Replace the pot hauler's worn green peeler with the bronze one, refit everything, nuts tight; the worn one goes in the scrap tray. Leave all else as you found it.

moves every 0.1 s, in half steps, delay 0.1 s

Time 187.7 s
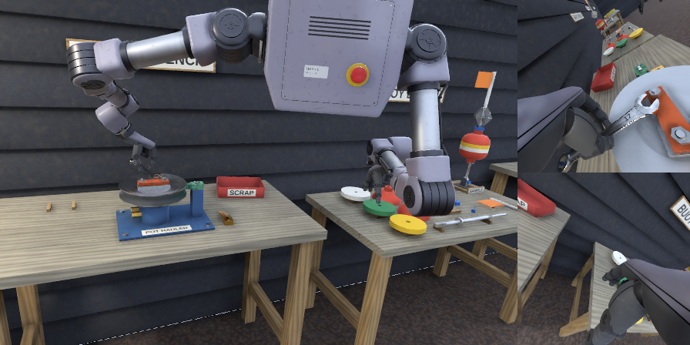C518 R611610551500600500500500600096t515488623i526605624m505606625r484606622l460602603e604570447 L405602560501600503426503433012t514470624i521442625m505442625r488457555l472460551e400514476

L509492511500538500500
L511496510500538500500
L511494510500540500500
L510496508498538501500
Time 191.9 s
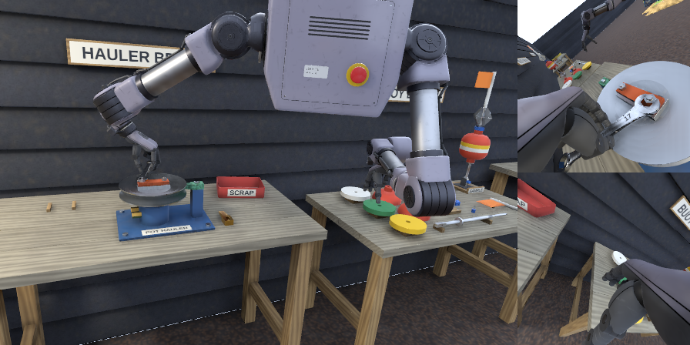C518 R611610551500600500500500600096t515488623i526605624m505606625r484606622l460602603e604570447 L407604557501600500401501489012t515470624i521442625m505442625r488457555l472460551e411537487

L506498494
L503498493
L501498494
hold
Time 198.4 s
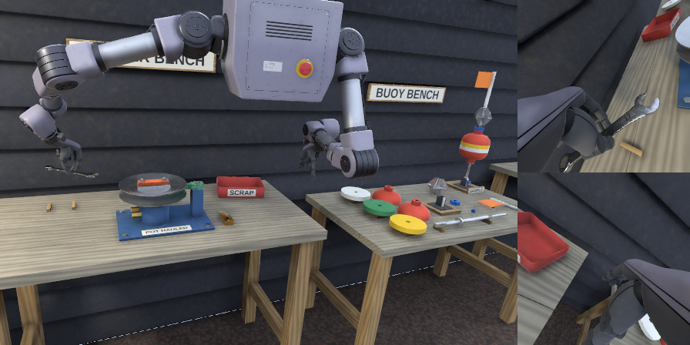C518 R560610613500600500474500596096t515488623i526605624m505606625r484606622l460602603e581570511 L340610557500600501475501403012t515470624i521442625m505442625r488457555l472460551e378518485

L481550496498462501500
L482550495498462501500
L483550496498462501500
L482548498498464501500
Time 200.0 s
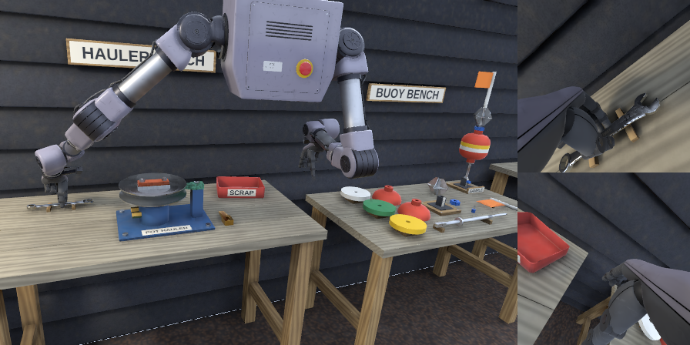C518 R560610613500600500474500596096t515488623i526605624m505606625r484606622l460602603e581570511 L331640555500600498540499408012t515470624i521442625m505442625r488457555l472460551e395549491

L500500500t501484495i499509497m500505498
Lt500494499i500503499m500502499
Lt500501500i500500499m500499500
Li500499500
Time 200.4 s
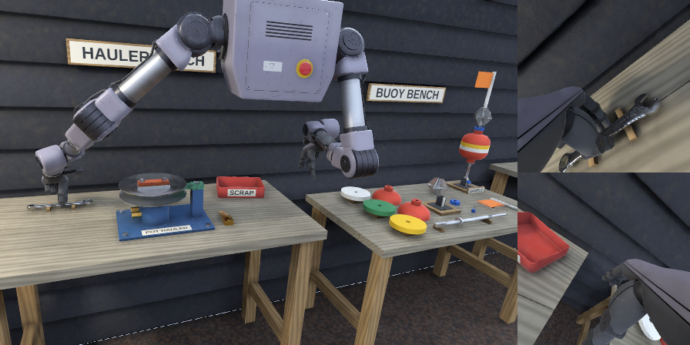C518 R560610613500600500474500596096t515488623i526605624m505606625r484606622l460602603e581570511 L331640555500600498540499408013t515470624i521442626m505442626r488457555l472460551e395549491

Lt501500500m500499500
Lt501500500i500499500
Lt500503500i500498500m500497500
Lt500506500i501492500m500492500r500501503l500501502
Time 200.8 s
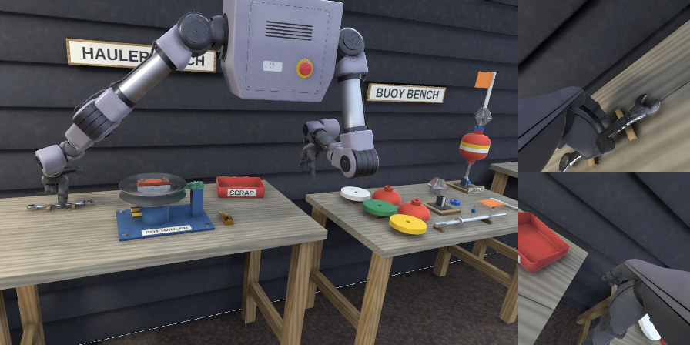C518 R560610613500600500474500596096t515488623i526605624m505606625r484606622l460602603e581570511 L331640555500600498540499408017t515472625i522440626m505440626r488457555l472460551e395549491

Lt500507500i501491500m500491500r500501505l501502505
Lt500503500i501493500r500501505l501502506
Lt500499500r500501505l500501505
Lr500501505l500500503
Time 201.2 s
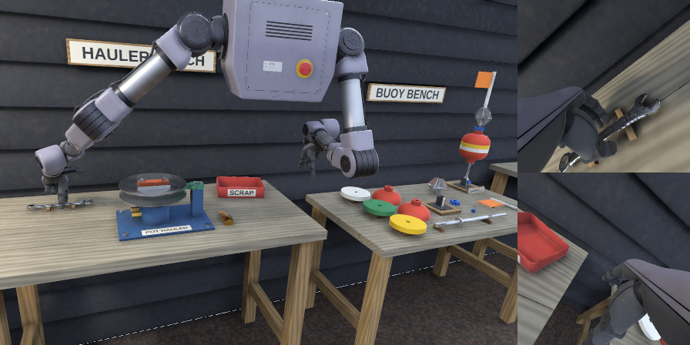C518 R560610613500600500474500596096t515488623i526605624m505606625r484606622l460602603e581570511 L331640555500600498540499408032t515478625i522431625m505431626r488458560l473462556e395549491

Lr500501504l500500502
Lr500501503
hold
hold
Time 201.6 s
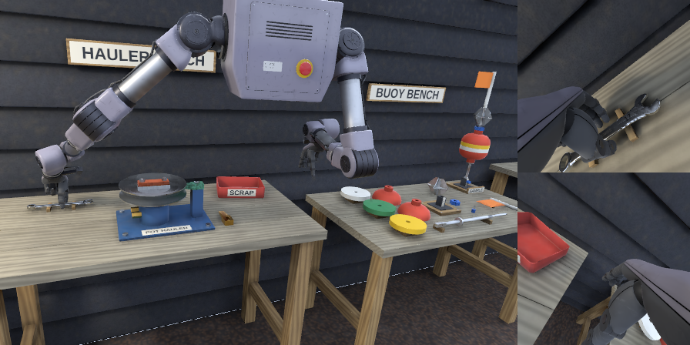C518 R560610613500600500474500596096t515488623i526605624m505606625r484606622l460602603e581570511 L331640555500600498540499408031t515476625i523430625m505430626r489460566l473462559e395549491

L498490501
L498480501
L497468499
L499462498
L500460500
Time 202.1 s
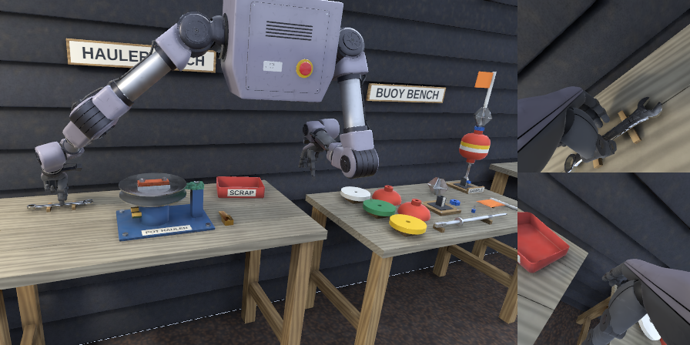C518 R560610613500600500474500596096t515488623i526605624m505606625r484606622l460602603e581570511 L331637555499600498540499409031t515476625i523430625m505430626r489460566l473462559e394547488

L500462500
L502476499
hold
hold
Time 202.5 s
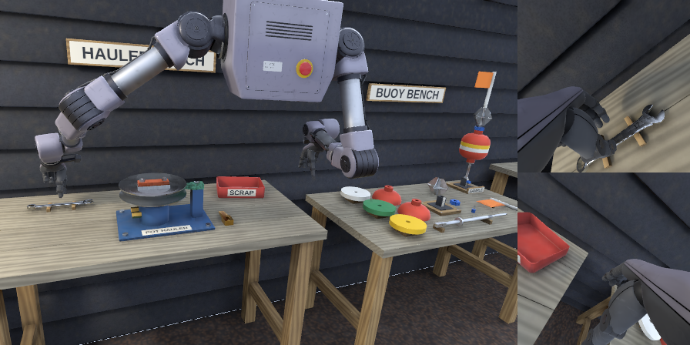C518 R560610613500600500474500596096t515488623i526605624m505606625r484606622l460602603e581570511 L331630555499600498540499409031t515476625i523430625m505430626r489460566l473462559e391541483

hold
hold
Lt500504500i501495501m500503498
Lt500514501i502483502m500517486
Lt500526500i502475501m500526467
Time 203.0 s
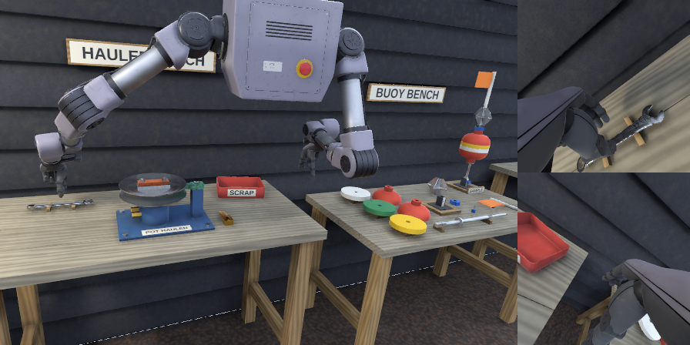C518 R560610613500600500474500596096t515488623i526605624m505606625r484606622l460602603e581570511 L331629555500600498540499408032t515477625i523429626m505431625r489460566l473462559e390541483

Lt500528499i503473498m500518462
Lt500522497i502482497m500507467
Lm500502485
Lm500501494
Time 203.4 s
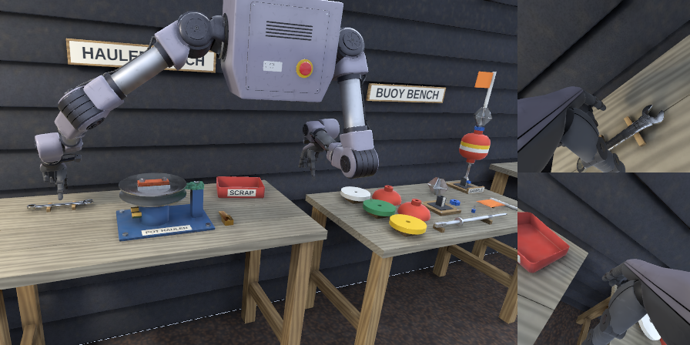C518 R560610613500600500474500596096t515488623i526605624m505606625r484606622l460602603e581570511 L331629555500600498540499408066t515508624i526397625m505456582r489460566l473462559e390541483

Lm500500497
B499500500
B494497502
L500500500 B484493505
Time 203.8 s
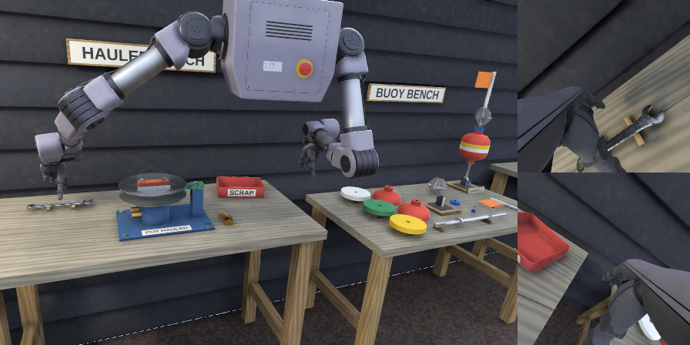C518 R560610613500600500474500596096t515488623i526605624m505606625r484606622l460602603e581570511 L331629555500600498540499408071t515512623i526395625m505457575r489460566l473462559e391541483

B472488508
B461484511
B452479514
B444476517
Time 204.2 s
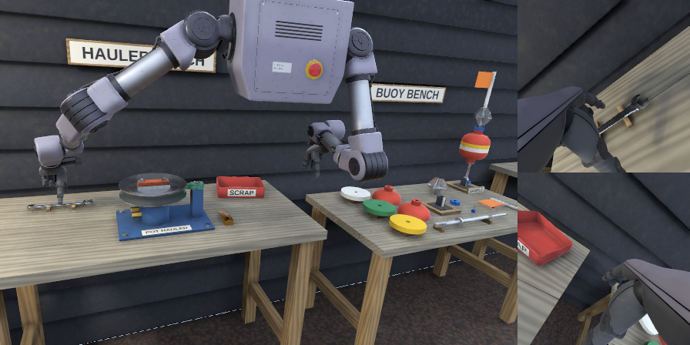C518 R565610606500600500472500596096t515488623i526605624m505606625r484606622l460602603e587570504 L337629543500600498542499409071t515512623i526395625m505457575r489460566l473462559e398541472

B439474519
B437473519
B438473519
B440473518
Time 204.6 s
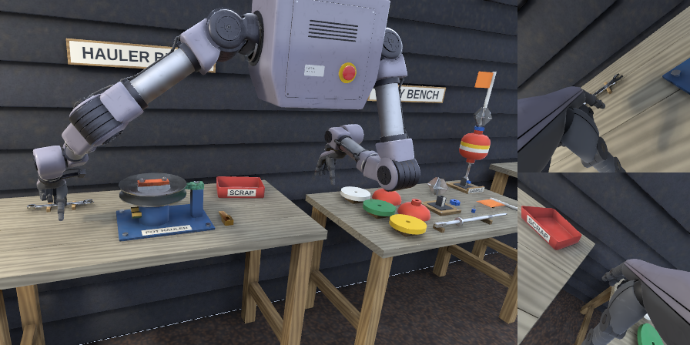C518 R577610587500600500467500594096t515488623i526605624m505606625r484606622l460602603e604570487 L352629513500600498547499412071t515512623i526395625m505457575r489460566l473462559e417541446

B445476517
B452479515
B462484512
B472488508
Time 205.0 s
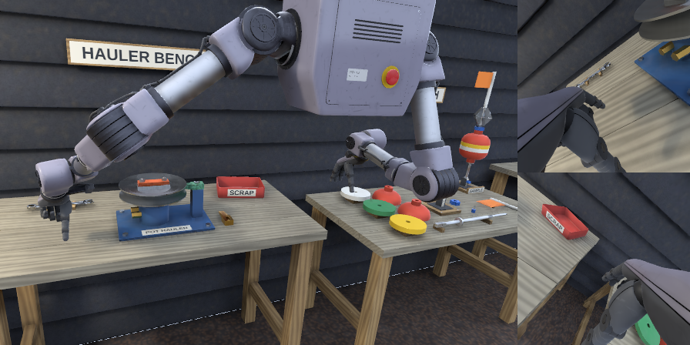C518 R588610572500600500463500593096t515488623i526605624m505606625r484606622l460602603e622570472 L367630488500600498551499414071t515512623i526395625m505457575r489460566l473462559e436541422

B484493505
hold
hold
hold
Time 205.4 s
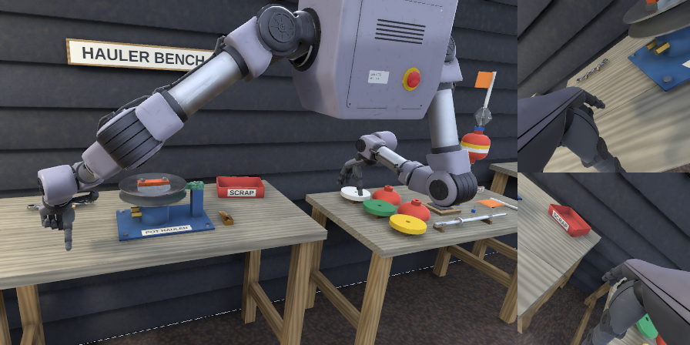C518 R594610565500600500461500592096t515488623i526605624m505606625r484606622l460602603e628570467 L375630476500600498553499415071t515512623i526395625m505457575r489460566l473462559e444541413

hold
hold
hold
hold
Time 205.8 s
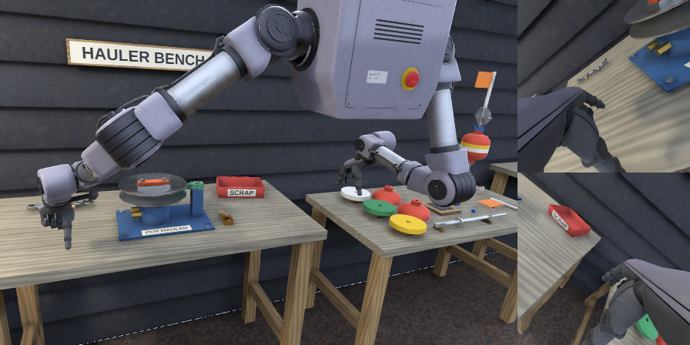C518 R593610566500600500461500592096t515488623i526605624m505606625r484606622l460602603e628570468 L374629476500600498553499415071t515512623i526395625m505457575r489460566l473462559e443541414

L507472515500506500500t500497501i500502501
L516442528500512500500t500494501i499506501
L523418542500518500500t500491501i499509501
L532412553502520499500t500490500i499510500
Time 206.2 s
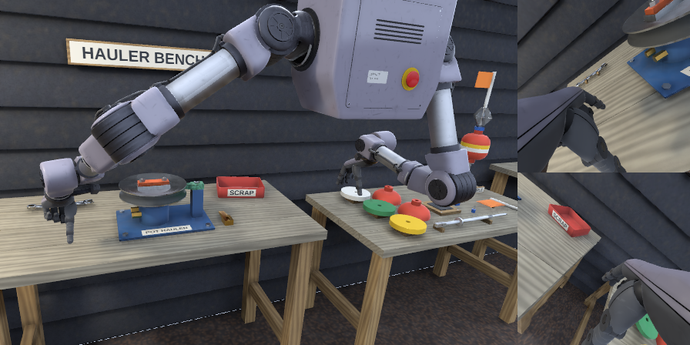C518 R594610566500600500461500592096t515488623i526605624m505606625r484606622l460602603e628570468 L376624479499600498549499413067t515509624i526398626m505457575r489460566l473462559e441536412

L540412565502522499500t500490500i499509499
L544420572502522499500t500490495i499509494
L548432578502524499500t500490490i499510490
L553442585501524497500t500490486i499509487
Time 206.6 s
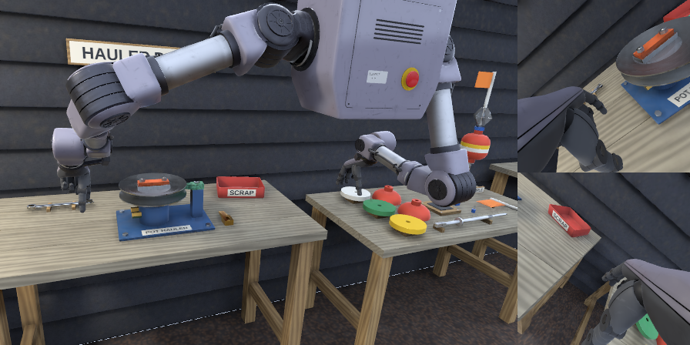C518 R593610566500600500461500592096t515488623i526605624m505606625r484606622l460602603e628570468 L383606491499600499536499407046t515496623i524412624m505457575r489460566l473462559e433520410

L554460591501524497500t500490489i499509490
L557476596500522500500t500490494i499509495
L562488600500522500500t500490498i499510498
L560496600502520499500i499506499
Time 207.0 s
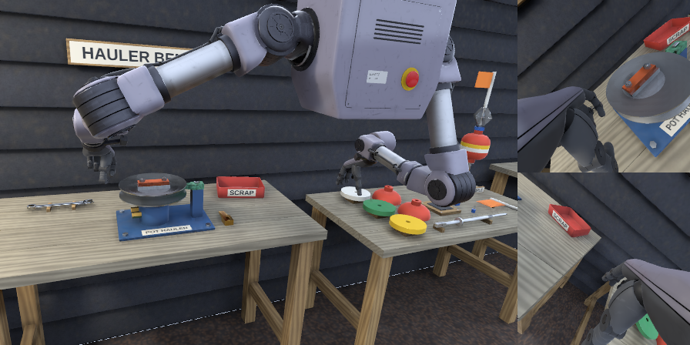C518 R593610566500600500461500592096t515488623i526605624m505606625r484606622l460602603e628570467 L392598507500600499522499402028t515483610i524424611m505457575r489460566l473462559e435531416

L559500598502520499500i499506500
L553504589500518500500t500499500
L539520563500514500500
L522536534t500498500
